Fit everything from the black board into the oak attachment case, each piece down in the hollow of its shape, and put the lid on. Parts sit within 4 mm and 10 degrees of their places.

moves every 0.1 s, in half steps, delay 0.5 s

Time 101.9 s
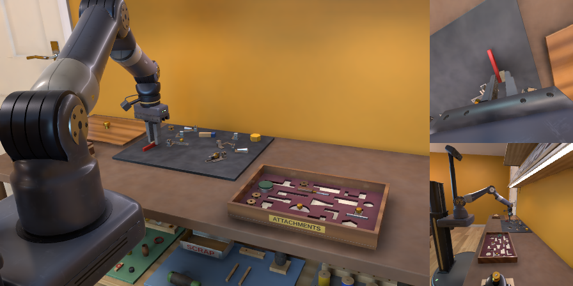C522 R444624561500600500418500557018e437518491

R522458477500488500500
R541468458500478500500
R562484439500468500500
R578494422498458500500
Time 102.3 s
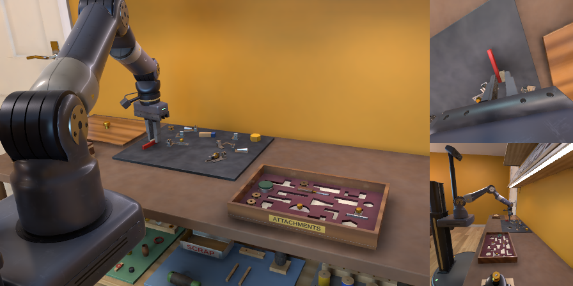C522 R444621561500600500418500558018e437516490

R585498411498454500500
R588498408500452500500
R588498410500452500500
R589498410500452500500
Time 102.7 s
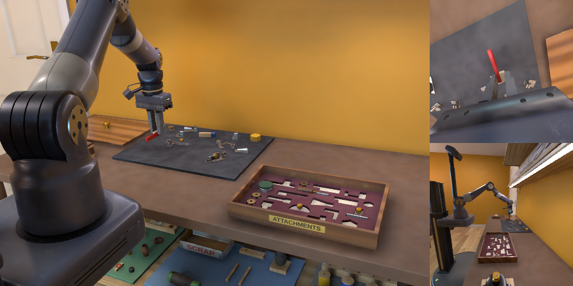C522 R448613556500600500413500550018e439508486

R590498409498450500500
R588498410499452498500
R590498409500452498500
R587498412500452500500
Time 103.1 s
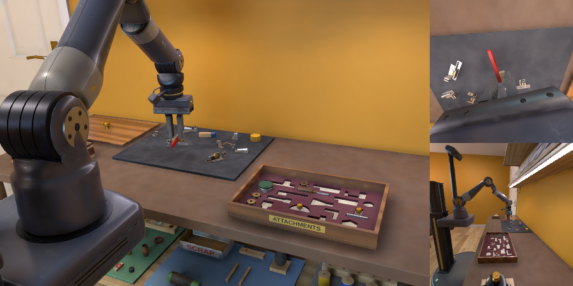C522 R467613538500600500402500518018e449498477

R588498410498450500500
R587498412499452498500
R588500410500452498500
R588502410500452500500
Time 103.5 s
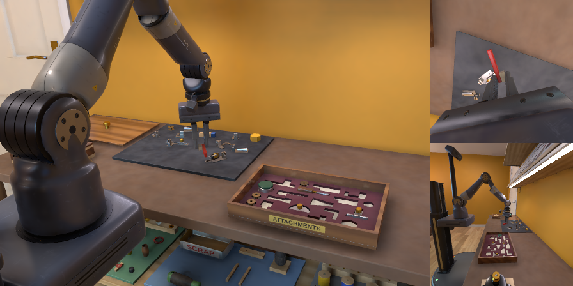C522 R486613518499600500402499481018e460492467

R587504412498452500500
R585506413498452500500
R574508423500458498500
R558510440500468498500
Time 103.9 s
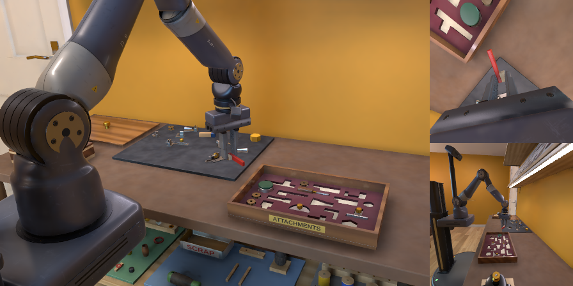C522 R506613499499600500415499447018e471489457

R536508463500480498500
R516506483500490500500
R506502493
hold
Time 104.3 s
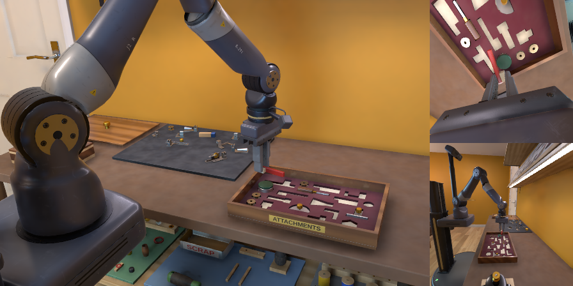C522 R525614479499600500440499420018e482491447

hold
hold
hold
R498498500
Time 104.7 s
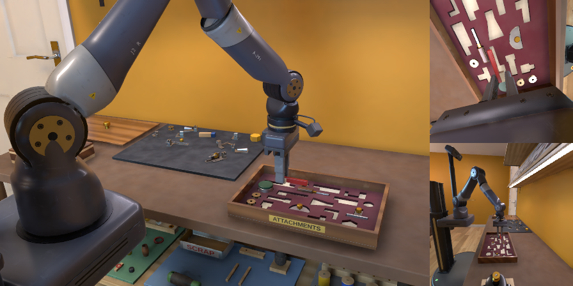C522 R534616470499600500455500411018e488493442

R496498501
hold
hold
hold
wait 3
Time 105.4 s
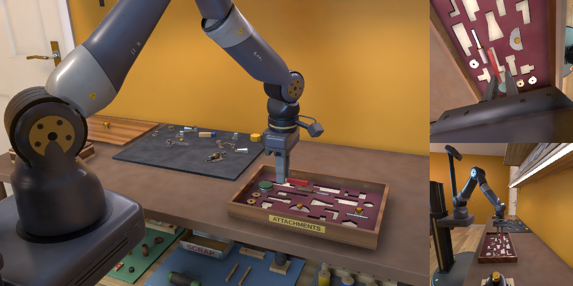C522 R534616470499600500455500411018e488493442

R500514498500498500500
R500526498
R500530498
R498526500
R498518500500500498500
R498512500
R500508500
R500506500
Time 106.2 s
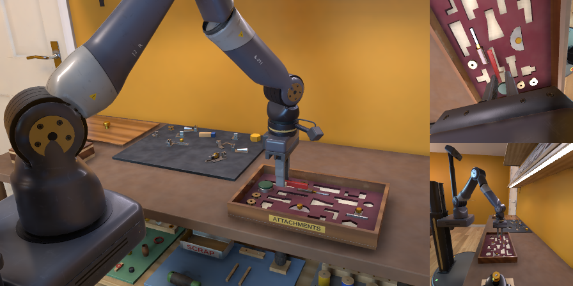C522 R534619470499600500456499410018e489495443

hold
hold
R499500498500500500510
R499500498500500500506
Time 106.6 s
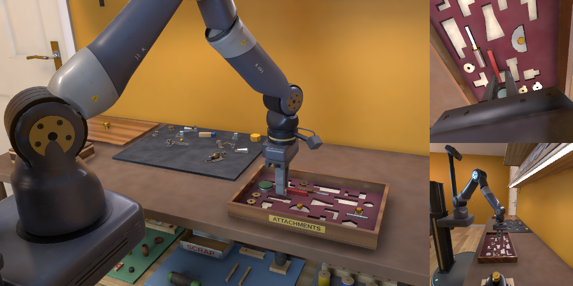C522 R534623470499600500456500410018e491497444

hold
hold
R498498500
R498490500
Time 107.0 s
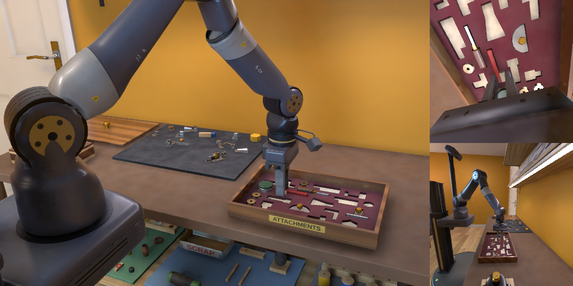C522 R534624470500600500456500410018e491498444

R500478500
R500468502
R496462507
R487466528500496500500
R479476555500492500500
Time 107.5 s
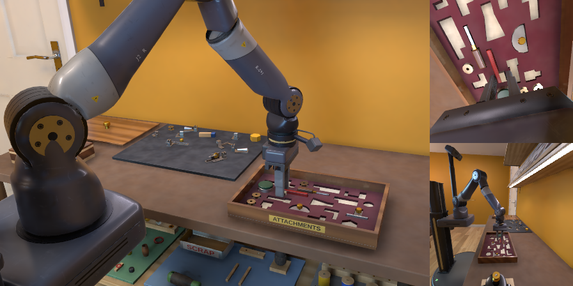C522 R534624470500600500456500410024e491498444

R467488585500490500500
R458494605500488500500
R453498616500484500500
R453500620500484500500
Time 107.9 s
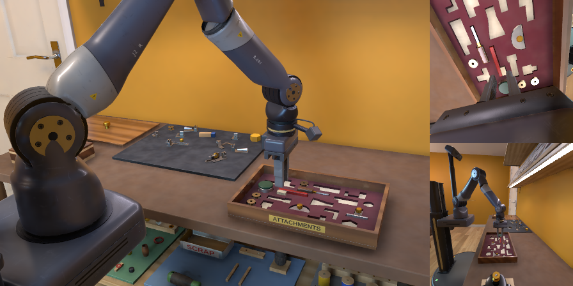C522 R533617472500600500456500410024e489494443

R453500620502484500500
R453500618502484500500
R453502620500484500500
R453504616500486500500
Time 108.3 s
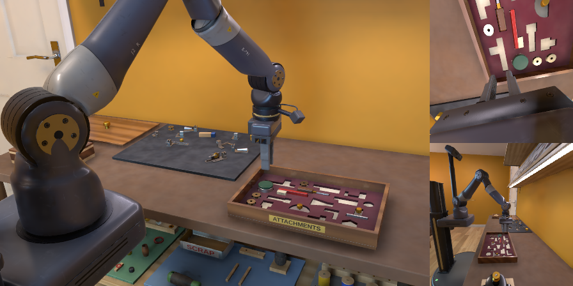C522 R526615492500600500464500407024e483495452

R460506599502488500500
R466506580502490500500
R480506551502494500500
R490504524502496500500
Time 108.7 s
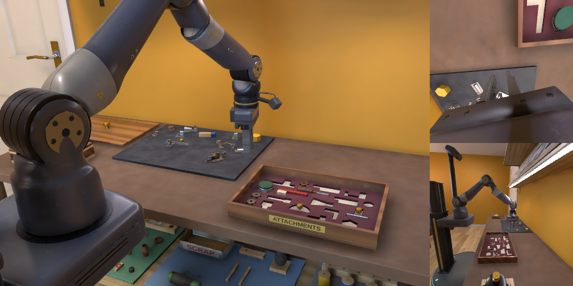C522 R515615519500600499476499403024e477502465

hold
R500498500
hold
hold
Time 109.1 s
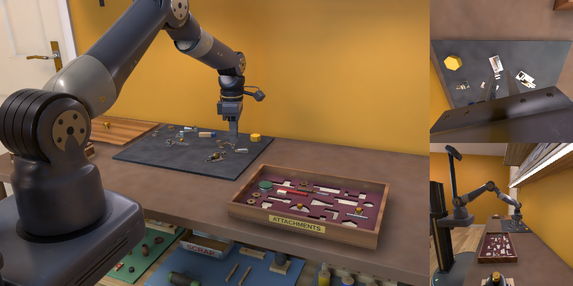C522 R507617539500600499484499401024e471513477

hold
hold
R501498496
hold
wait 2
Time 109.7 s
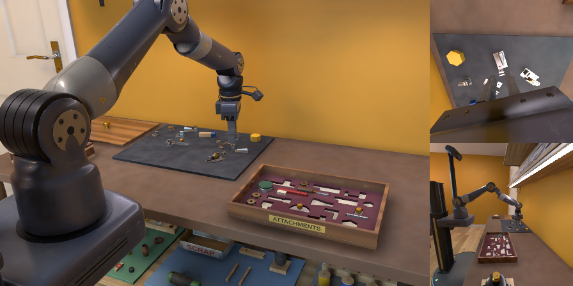C522 R507617541500600500486500401024e471515478

R500508498
R500518498
R500524498
R499522498
R499516498
R500508500
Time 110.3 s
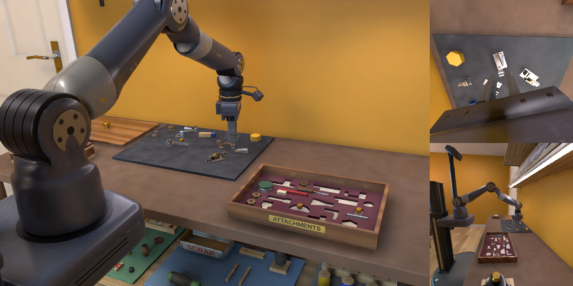C522 R507617541500600500486500401024e471515478

hold
hold
R499498498500500500483
hold
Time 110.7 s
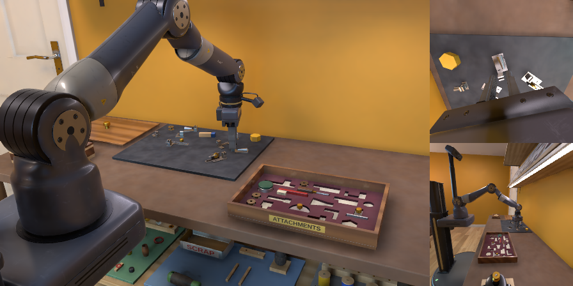C522 R507623541500600500486500401024e471518479

hold
hold
hold
hold
R500500498500500500495
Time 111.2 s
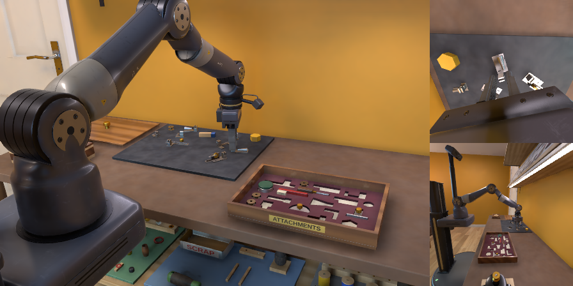C522 R507623541500600500485500401024e472519480

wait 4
R500488498
R500474498
R501460496500502500500
R504454491
R519460474500502500500
R534468453500506500500
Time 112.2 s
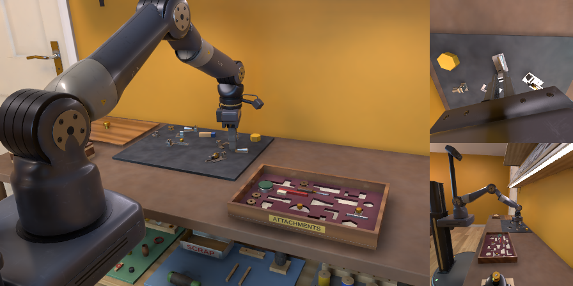C522 R507623541500600500486499401011e472519480

R550482428500508500500
R562494412500510500500
R569498403500512500500
R571498400500512500500
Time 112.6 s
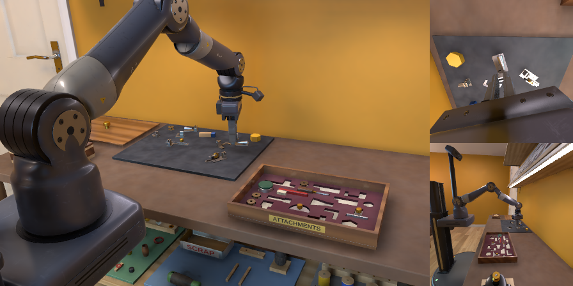C522 R507616540500600499485499401011e471514478

R572498398500512500500
R572498398498512500500
R572498398498510500500
R572500398500510500500
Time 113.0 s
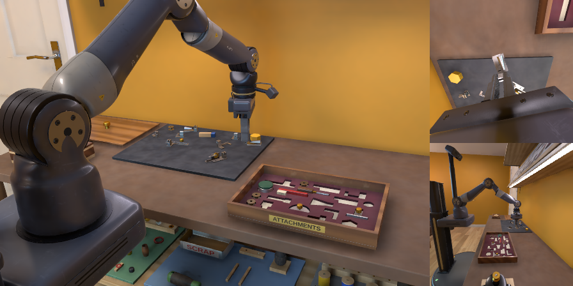C522 R518612526499600500479500402011e476507470

R569500399500512500500
R569500399499512498500
R569502401499512498500
R567506403500512500500
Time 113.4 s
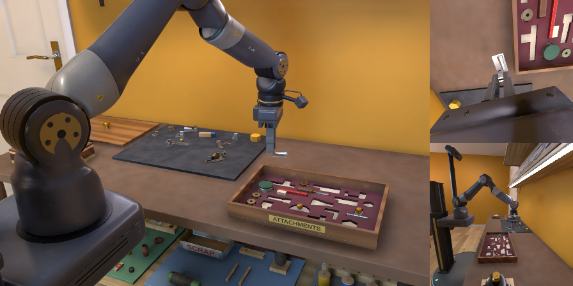C522 R534612504499600500470500405011e485502458

R557508415500510500500
R547510431500508500500
R531506456
R513504479
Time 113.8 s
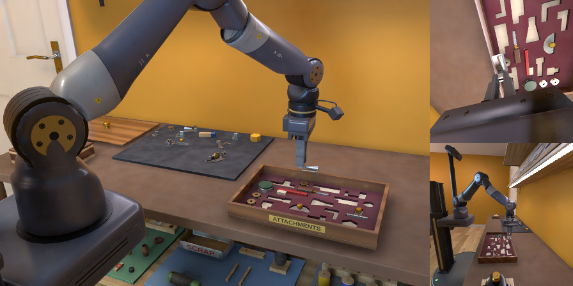C522 R550612482499600500462500408011e493502446

R504502493499502498500
R499500498
R498498500500500500500
hold
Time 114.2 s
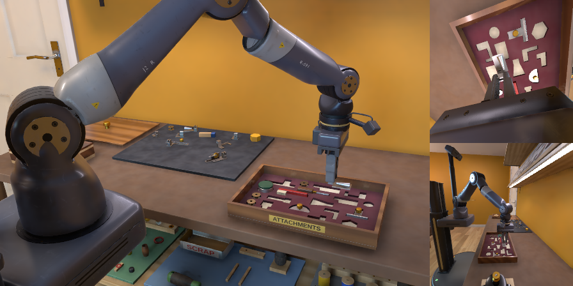C522 R563614463499600500455500411011e501506437

R498498500
hold
hold
hold
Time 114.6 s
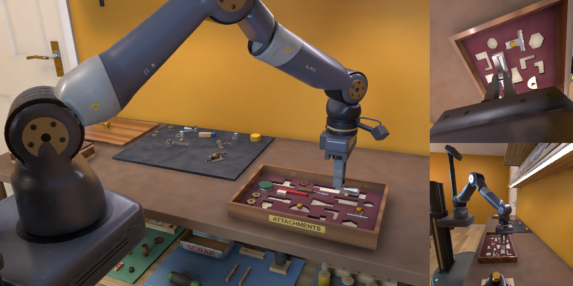C522 R565615460499600500454499411011e502507435

hold
hold
hold
R498498501
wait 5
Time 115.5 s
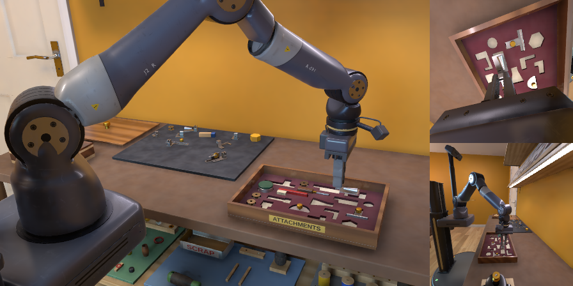C522 R565615461499600500454499411011e502507435

hold
R498512500
R498524500
R498528500
R498524500
R499518498
R499512498
R498510500
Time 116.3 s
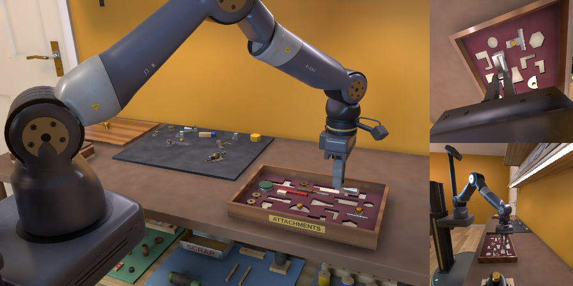C522 R565616461499600500454499411011e502507436

R498506500
R498502500
hold
hold
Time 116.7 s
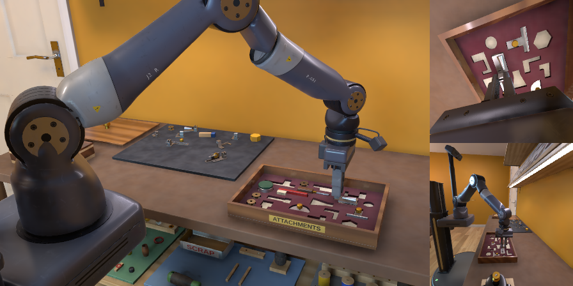C522 R565622461499600500454499411011e504510436

R498500500500500500510
R498500500500500500505
hold
hold
R499492498
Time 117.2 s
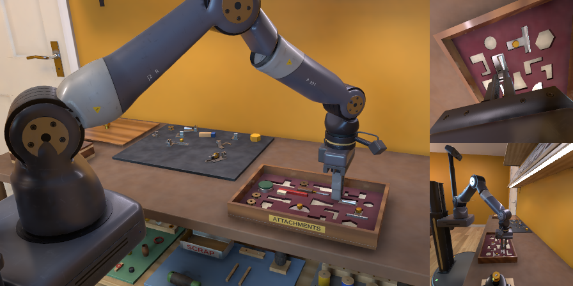C522 R565624461499600500454500411011e504511436

R499484498
R498476501
R497468503502502500500
R488464516501506502540
